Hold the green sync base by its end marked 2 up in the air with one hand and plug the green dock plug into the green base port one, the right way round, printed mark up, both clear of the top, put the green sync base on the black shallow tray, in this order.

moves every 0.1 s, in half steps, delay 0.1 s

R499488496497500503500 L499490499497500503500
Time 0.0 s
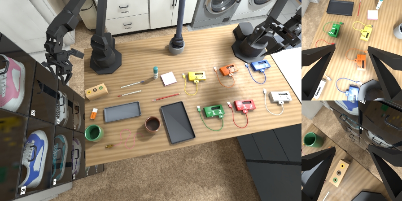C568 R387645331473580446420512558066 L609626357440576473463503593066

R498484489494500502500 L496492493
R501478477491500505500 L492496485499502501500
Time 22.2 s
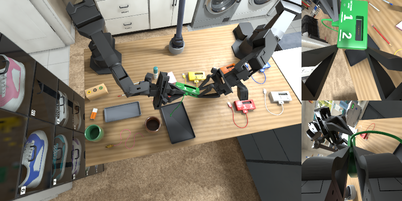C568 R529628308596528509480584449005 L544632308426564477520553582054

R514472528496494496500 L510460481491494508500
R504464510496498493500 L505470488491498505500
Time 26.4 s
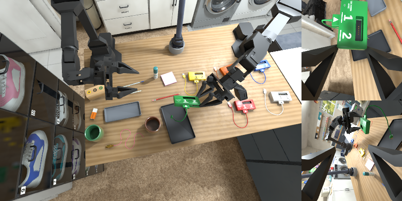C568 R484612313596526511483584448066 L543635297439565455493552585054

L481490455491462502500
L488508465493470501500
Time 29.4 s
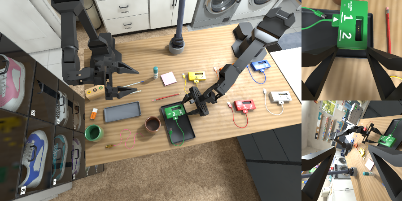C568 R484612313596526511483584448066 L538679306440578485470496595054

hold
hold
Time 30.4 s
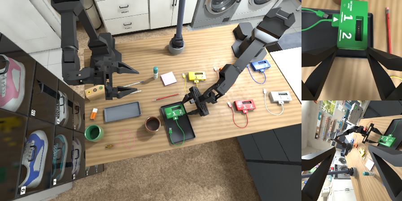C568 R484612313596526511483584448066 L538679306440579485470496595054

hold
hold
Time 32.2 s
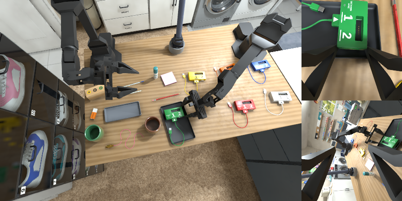C568 R484612313596526511483584448066 L538686304438577486474496597054

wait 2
L502490490499498501512
L502486490
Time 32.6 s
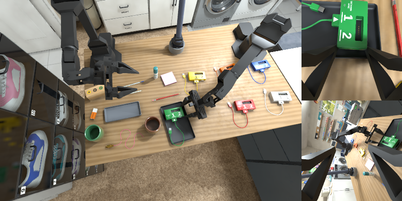C568 R484612313596526511483584448066 L538686304438577486474496597058

L502482490
L499476493497500503500
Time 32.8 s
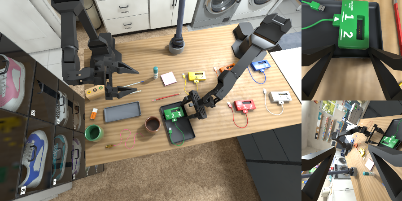C568 R484612313596526511483584448066 L538686304438578487473496596066

L498470491
L498462491496500504500
L495442491494500505500
L492420488493500507500
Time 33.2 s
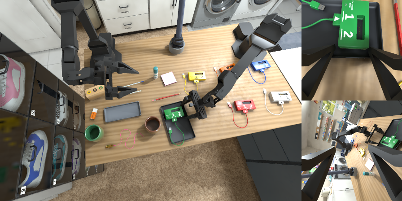C568 R484612313596526511483584448066 L539686304438578487474495596066

L492394485490500509500
L493368483
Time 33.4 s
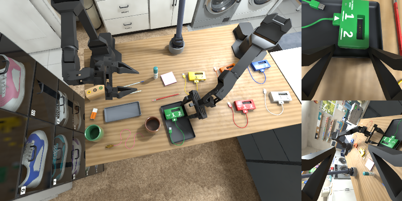C568 R484612313596526511483584448066 L539685305439578488474494596066

L504352483
L516344488
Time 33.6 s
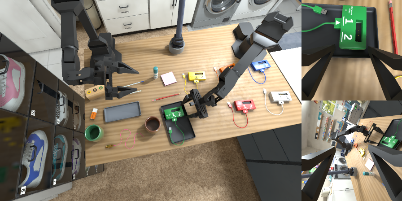C568 R484612313596526511483584448066 L539680305438578487474495596066

L539338495
L559334504
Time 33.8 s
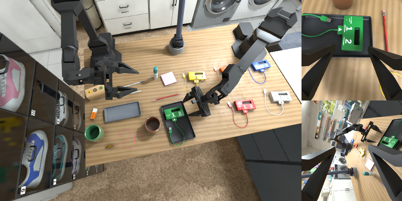C568 R484612313596526511483584448066 L540672305438577487475495597066

L579340513491498505500
L585352518
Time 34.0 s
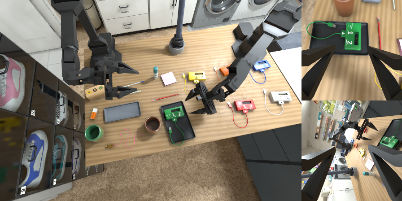C568 R484612313596526511483584448066 L544661306437577486475497597066

L574374514493498504500
L557398511
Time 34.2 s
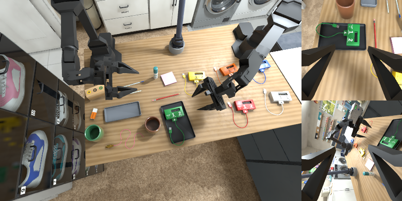C568 R484612313596526511483584448066 L551652307437577486475497597066

L535426506494500505500
L520446504
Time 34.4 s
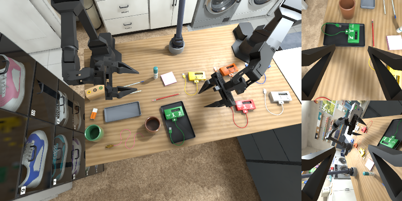C568 R484612313596526511483584448066 L555647308437577485474497597066

hold
hold
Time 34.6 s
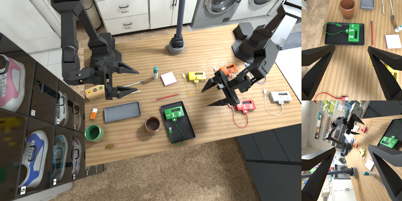C568 R484612313596526511483584448066 L556646308437577486475497597066

hold
hold
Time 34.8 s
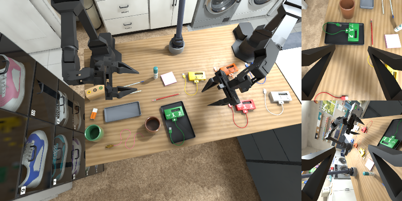C568 R484612313596526511483584448066 L556646308437577486475497597066

hold
hold
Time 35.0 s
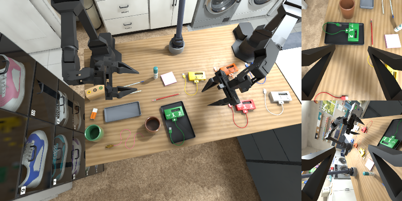C568 R484612313596526511483584448066 L556646308437577486475497597066

hold
hold
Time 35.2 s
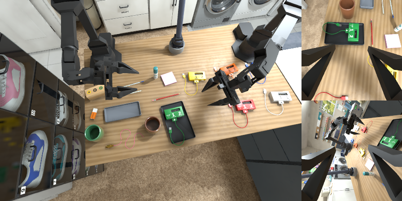C568 R484612313596526511483584448066 L556646308437577486475497597066

hold
hold
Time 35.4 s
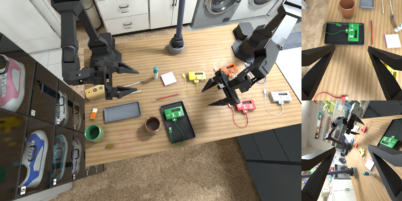C568 R484612313596526511483584448066 L556646308437577486475497597066

done
